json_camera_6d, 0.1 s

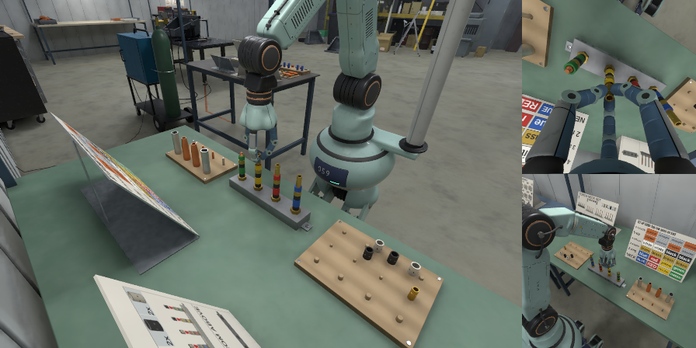R -8 -50 707, -2 83 56, 66 43 -62, 7, tips 0 -11 146, 11 5 146, -10 6 146. Base. Camera 496, 2 -83 -56
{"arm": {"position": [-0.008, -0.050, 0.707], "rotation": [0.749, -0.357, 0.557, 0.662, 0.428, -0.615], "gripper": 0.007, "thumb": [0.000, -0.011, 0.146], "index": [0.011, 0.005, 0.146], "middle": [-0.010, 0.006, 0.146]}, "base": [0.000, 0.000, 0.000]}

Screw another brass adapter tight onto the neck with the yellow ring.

{"arm": {"position": [-0.008, -0.050, 0.707], "rotation": [0.968, -0.123, 0.217, 0.249, 0.546, -0.800], "gripper": 0.000, "thumb": [0.000, 0.002, 0.139], "index": [-0.006, -0.002, 0.136], "middle": [0.006, -0.004, 0.137]}, "base": [0.000, 0.000, 0.000]}
